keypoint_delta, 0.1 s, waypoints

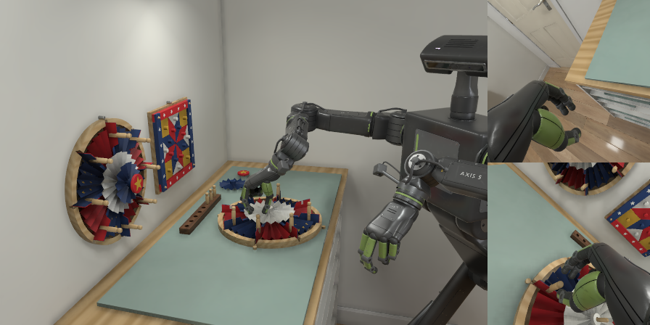R 25 541 1162, -2 100 0, -98 -1 22, 25, tips 15 27 124, 24 67 125, 6 66 125, -10 41 63, -22 40 57. L 274 505 800, 0 100 -1, 84 1 54, 30, tips 15 -24 124, 24 -69 126, 6 -69 125, -10 -40 66, -22 -39 59. Base. Camera 1511, -1 32 95, 100 3 0

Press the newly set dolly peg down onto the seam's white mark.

R482496505495500502504500500t500500500i499499500m500500500r500500502l500500501 L500499500502500502495500496t500500500m500500500r500500499l501500500 B500500500
